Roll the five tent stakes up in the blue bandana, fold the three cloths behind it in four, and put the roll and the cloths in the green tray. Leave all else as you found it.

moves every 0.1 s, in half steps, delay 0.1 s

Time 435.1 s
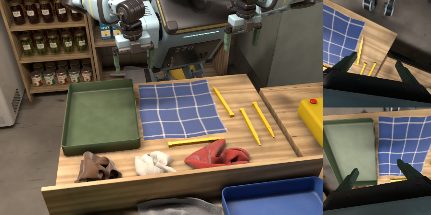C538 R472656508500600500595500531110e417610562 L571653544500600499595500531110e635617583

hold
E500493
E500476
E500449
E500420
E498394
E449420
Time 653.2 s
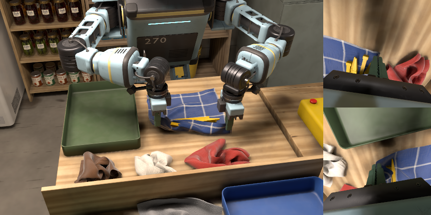C538 R491692474500600500487500599002e420637504 L553692471500600500513500401002e602640530

R498492502 L499474506
R498494502 L499476506
R498494502 L499476506
R500492502 L497476508
R499492504 L496476512498500500500
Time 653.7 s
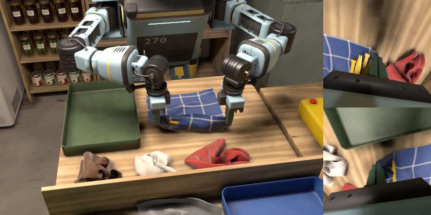C538 R490690475500600500487500599002e419636505 L552685473500600500514500401002e603636531

R499492504496500499500 L498478514496500499500
R499492504 L500480514496500499500
R499492504496500499500 L498480516496500499500
R499492506496500499500 L498482518496500499500
R497492506494500499500 L498484518496500499500
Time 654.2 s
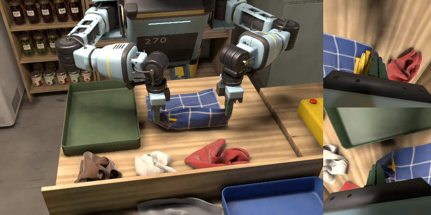C538 R490688476500600496486504599002e418635505 L552680477501600496514496401002e606634533

R497494506494500499500 L498488518494500499500
R499496508492500499500 L497490520494500499500
R501498508492500499500 L497494520492500501500e518490513
R499498508492500499500 L497496520492500499500
R499498506492500499500 L497496522494500499500
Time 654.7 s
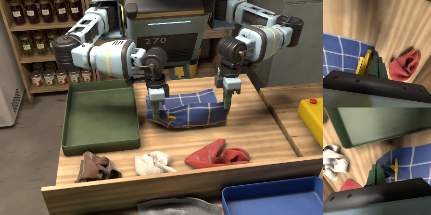C538 R490687478501599490486510599002e416635505 L551677482501599490514490401002e609633535

R499498506494500499500 L495496520494500499500
L498498512
R500500502498500500500 L501498504498500500500
L500500500
hold
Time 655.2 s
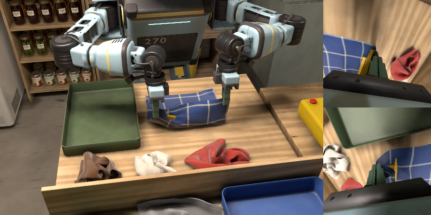C538 R490686479502599486486514598002e414634506 L551677485502599486514486402002e612632537

L500502502
R499502506494500499500 L499504510494500499500
R498504512488500498500 L498508518486500498500
R498504516484500498500e487494504 L497512524484500498500
R498504516484500498500 L497512524484500498500
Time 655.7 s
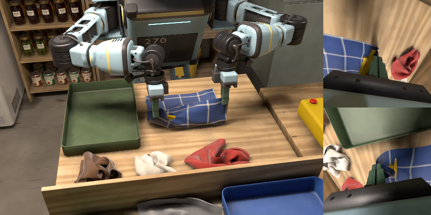C538 R489687481503598479487522597002e412634506 L550678488503598478513478403002e615633539

R498504514484500498500 L497512522486500498500
R498506514484500498500 L499512520486500498500
R496506514486500498500 L498514518484500498500
R498508514486500498500 L498516518484500498500
R498508514484500498500 L498518516486500498500
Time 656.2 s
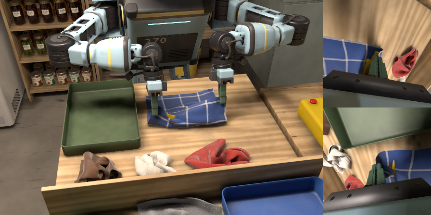C538 R489689485505594465487535593002e409635507 L549682494505593465513464407002e618635542

R498508514484500498500 L498520516486500498500
R498510512484500498500 L498520514484500498500
R498510512484500498500 L498518514484500498500
R498510512486500498500 L498518512486500498500
R498512512490500499500 L499520510488500498500
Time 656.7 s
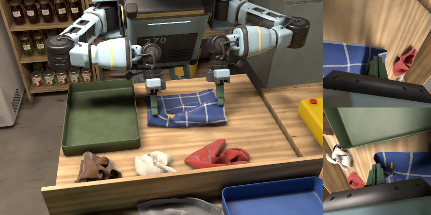C538 R488691489507587452488549587002e408637508 L549687497507587452512452413002e620639543

R499514510490500499500 L499522510490500499500
R499514510488500498500 L499520508490500499500
R498512512488500498500 L499520508490500499500e504510503
R499510510490500499500 L499518508490500499500e498508500
R499508506e504498499 L499512506
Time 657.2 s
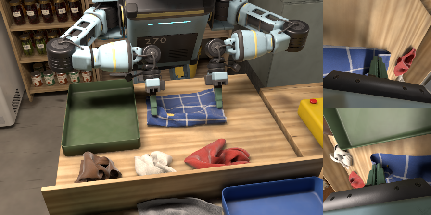C538 R488695492508582444489557581002e409640508 L549693500508582444511443418002e620642544

Re504494499 L500504502498500500500
hold
hold
hold
R500500500500500500516 L500500500500500500516
hold
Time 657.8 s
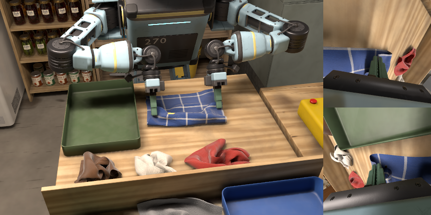C538 R488695492508582443489557581002e409639507 L549693500508582443511443419002e620643544

hold
hold
hold
hold
hold
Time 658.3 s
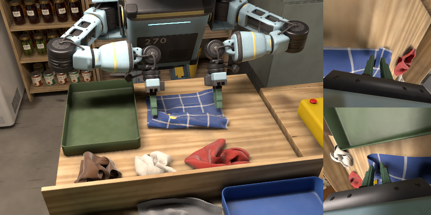C538 R488695492508582443489557581018e409639507 L549693500508582443511443419018e620643544

R499490506 L499492506502500500500
R498482514504500501500 L498482512504500501500
R500478514 L496478514504500501500
R503480510506500501511 L495480509506500501511
R507480505514500502500 L490480501514500502500
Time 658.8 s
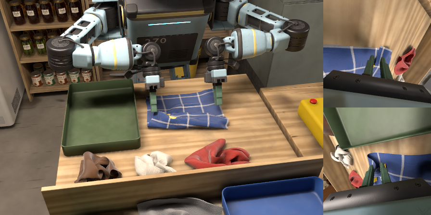C538 R488691494507583445489555582019e409637507 L548690502508583445511445417018e620641543

R512482500522500503513 L487480492522500503521
R517482496526500504500 L484480488526500504500
R519480495528500504511 L482478483526500504511
R521480495526500504500 L482480483526500504500
R521484493526500504510 L480484481526500504509
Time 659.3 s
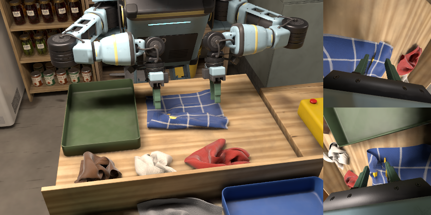C538 R492686494505593464487536592050e413633506 L544684500505593464513464408050e615636539

R524490489526500500500 L479488477523502507500
R528496486527498496510 L476494472523502511510e476498483
R528500484525498493500 L474498470522502513500e474500482
R528500484525498493510 L476500468522500513510
R528500484525498493500 L476500468523500511500
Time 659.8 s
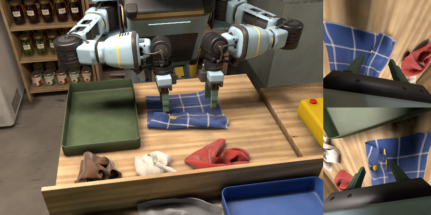C538 R499684490507599488487513598077e419635505 L538682493496599486514487402076e608636534

R528500486523500495500 L478500471521502511500
R517500490514500498500 L486500482513502508500
hold
hold
hold
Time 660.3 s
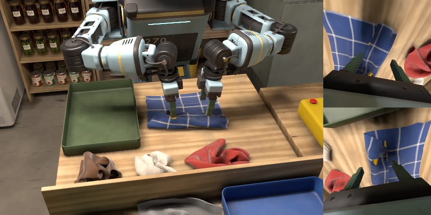C538 R504684487510600502486500599080e424636504 L534682488490599499513500401080e603637531

R498516500500500500506 L500516500500500500506
R498532500500500500512 L500532500500500500512
R500538502 L500538500
R500534502e494510501 L500534502
R500532502 L500532502
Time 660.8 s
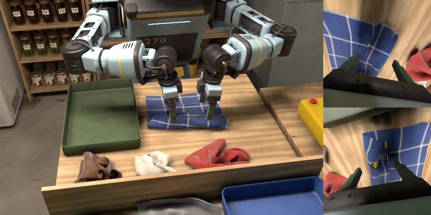C538 R503689488510599502486500599092e423639504 L534687488490599499513500401092e603640531

R500528500 L500530500
R500528500 L500528500
R500528500 L498526500
R500526500 L500526502e498508500
R500524500 L500524502e498506500
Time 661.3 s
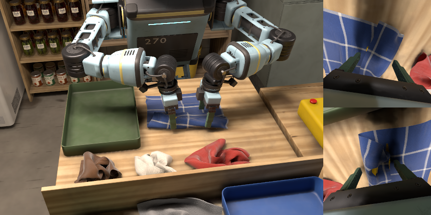C538 R503698488510599501486500599092e423643504 L534696488490599499513500401092e603645532

R500514500 L500514500e500502500
R500506500 L500506500
hold
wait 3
R500500500500500500497 L500500500500500500497
R500500498
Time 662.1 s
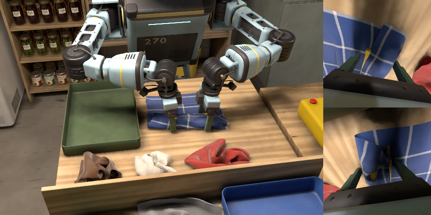C538 R503701488510599501486500599092e423644504 L534699488490599499513500401092e604645532

L500500500500500500497
R500500500500500500497 L500500500500500500496
hold
hold
R500500498500500500497 L500500500500500500497
